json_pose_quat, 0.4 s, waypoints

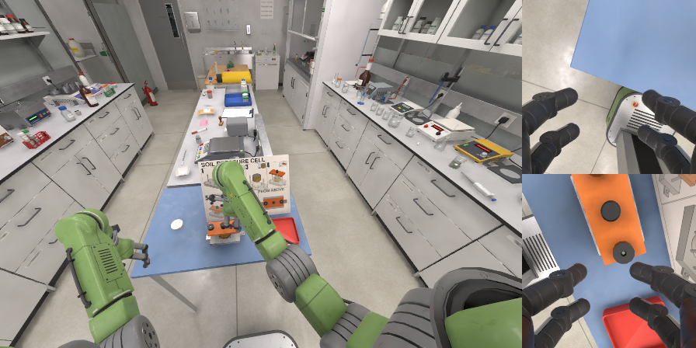R 506 39 149, 0 -1 -100, 96 -29 0, 37, tips 18 -27 147, 18 27 147, -18 27 147, -18 -27 147. L 400 407 109, 0 0 -100, 33 -94 0, 56, tips 18 37 147, 18 -36 146, -18 -36 146, -18 36 146. Base. Camera 115 -9 759, 73 -9 -68, -12 -99 0
{"right": {"position": [0.506, 0.039, 0.149], "rotation": [0.002, 0.804, 0.595, -0.003], "gripper": 0.037, "thumb": [0.018, -0.027, 0.147], "index": [0.018, 0.027, 0.147], "middle": [-0.018, 0.027, 0.147], "ring": [-0.018, -0.027, 0.147]}, "left": {"position": [0.400, 0.407, 0.109], "rotation": [0.002, 0.986, 0.167, -0.002], "gripper": 0.056, "thumb": [0.018, 0.037, 0.147], "index": [0.018, -0.036, 0.146], "middle": [-0.018, -0.036, 0.146], "ring": [-0.018, 0.036, 0.146]}, "base": [0.000, 0.000, 0.000]}

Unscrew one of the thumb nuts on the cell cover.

{"right": {"position": [0.524, 0.035, 0.114], "rotation": [0.003, 0.808, 0.589, -0.001], "gripper": 0.035, "thumb": [0.018, -0.026, 0.147], "index": [0.018, 0.026, 0.147], "middle": [-0.018, 0.026, 0.147], "ring": [-0.018, -0.026, 0.147]}, "left": {"position": [0.399, 0.408, 0.108], "gripper": 0.057, "thumb": [0.018, 0.036, 0.146]}}
